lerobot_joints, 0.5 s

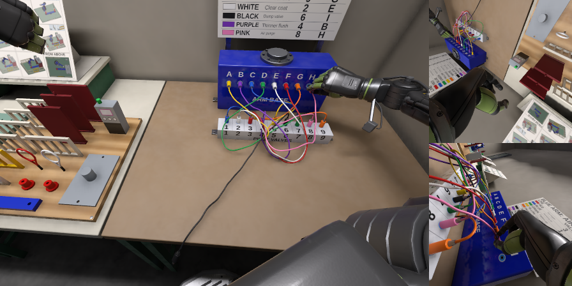R joints 109 101 -120 80 -6 44 45, 456 -580 131, 79 -7 -62, 45 75 49, 2, tips 14 33 125, 16 56 126, 7 45 63, -10 43 56, -22 42 51. L joints 128 21 -125 57 -37 61 59, 664 137 333, 81 2 -59, 38 75 54, 14, tips 15 -26 124, 15 -68 126, 6 -43 74, -10 -40 66, -21 -39 60. Torso joints 389. Base. Head -26 49. Camera 92 -37 505, 59 -29 -75, -44 -90 0
{"right_j1.pos": 109.4, "right_j2.pos": 101.4, "right_j3.pos": -120.4, "right_j4.pos": 79.6, "right_j5.pos": -6.0, "right_j6.pos": 43.6, "right_j7.pos": 45.4, "right_grip.pos": 2, "right_thumb_x.pos": 14.4, "right_thumb_y.pos": 33.4, "right_thumb_z.pos": 124.6, "right_index_x.pos": 15.9, "right_index_y.pos": 56.4, "right_index_z.pos": 126.0, "right_middle_x.pos": 6.8, "right_middle_y.pos": 44.7, "right_middle_z.pos": 62.9, "right_ring_x.pos": -10.2, "right_ring_y.pos": 42.7, "right_ring_z.pos": 55.6, "right_little_x.pos": -22.0, "right_little_y.pos": 41.9, "right_little_z.pos": 50.6, "left_j1.pos": 128.2, "left_j2.pos": 21.3, "left_j3.pos": -124.9, "left_j4.pos": 56.7, "left_j5.pos": -36.9, "left_j6.pos": 60.7, "left_j7.pos": 59.3, "left_grip.pos": 15, "left_thumb_x.pos": 15.1, "left_thumb_y.pos": -26.1, "left_thumb_z.pos": 124.2, "left_index_x.pos": 15.2, "left_index_y.pos": -67.6, "left_index_z.pos": 125.5, "left_middle_x.pos": 6.2, "left_middle_y.pos": -43.2, "left_middle_z.pos": 74.0, "left_ring_x.pos": -9.5, "left_ring_y.pos": -40.0, "left_ring_z.pos": 65.8, "left_little_x.pos": -21.4, "left_little_y.pos": -38.8, "left_little_z.pos": 59.8, "t1.pos": 389.2, "forward.pos": 0.0, "left.pos": 0.0, "turn_left.pos": 0.0, "pan.pos": -25.9, "tilt.pos": 48.8}

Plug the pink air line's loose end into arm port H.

{"right_j1.pos": 109.5, "right_j2.pos": 100.2, "right_j3.pos": -121.1, "right_j4.pos": 78.0, "right_j5.pos": -4.9, "right_j6.pos": 44.1, "right_j7.pos": 44.9, "right_grip.pos": 0, "right_thumb_x.pos": 16.0, "right_thumb_y.pos": 51.8, "right_thumb_z.pos": 118.6, "right_index_x.pos": 19.4, "right_index_y.pos": 38.8, "right_index_z.pos": 119.0, "right_middle_x.pos": 6.8, "right_middle_y.pos": 44.4, "right_middle_z.pos": 63.3, "right_ring_x.pos": -10.3, "right_ring_y.pos": 43.0, "right_ring_z.pos": 55.4, "right_little_x.pos": -21.5, "right_little_y.pos": 41.4, "right_little_z.pos": 50.9, "left_j1.pos": 128.1, "left_j2.pos": 21.2, "left_j3.pos": -124.9, "left_j4.pos": 56.6, "left_j5.pos": -36.9, "left_j6.pos": 60.7, "left_j7.pos": 59.3, "left_grip.pos": 15, "left_thumb_x.pos": 15.9, "left_thumb_y.pos": -25.4, "left_thumb_z.pos": 124.4, "left_index_x.pos": 15.1, "left_index_y.pos": -67.9, "left_index_z.pos": 125.3, "left_middle_x.pos": 6.3, "left_middle_y.pos": -43.2, "left_middle_z.pos": 74.1, "left_ring_x.pos": -9.6, "left_ring_y.pos": -40.0, "left_ring_z.pos": 65.7, "left_little_x.pos": -21.4, "left_little_y.pos": -38.8, "left_little_z.pos": 59.6, "t1.pos": 389.2, "forward.pos": 0.0, "left.pos": 0.0, "turn_left.pos": 0.0, "pan.pos": -25.8, "tilt.pos": 48.8}
